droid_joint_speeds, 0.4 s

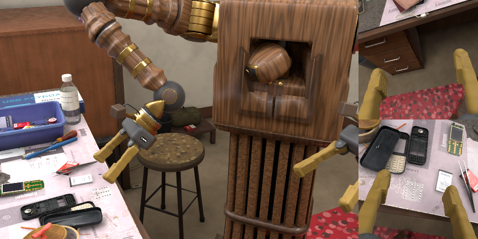R joints 115 38 34 133 -136 -87 -31, 425 -315 69, 53 -52 -67, -70 -71 -1, 80. L joints 49 65 119 138 -135 -45 -147, 428 136 131, 59 -58 -57, -70 -71 0, 100. Torso joints 319. Camera 1054 120 521, -84 -34 -41, -38 93 0

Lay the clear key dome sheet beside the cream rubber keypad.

[0.16, -0.15, 0.28, 0.30, 0.41, -0.27, 0.17, 0.00, 0.00, 0.00, 0.00, 0.00, -0.01, 0.00, 0.00, 0.00, 0.002]
